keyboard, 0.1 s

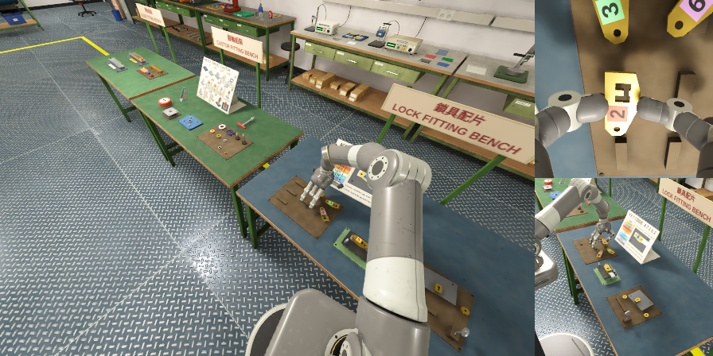R 277 854 611, 0 100 0, -74 0 -67, 25, tips 0 -26 159, 30 98 175, 0 22 160, -30 99 174. Base. Camera 901, 0 77 64, 100 0 0

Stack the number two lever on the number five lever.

> d7 r12 s14 x15
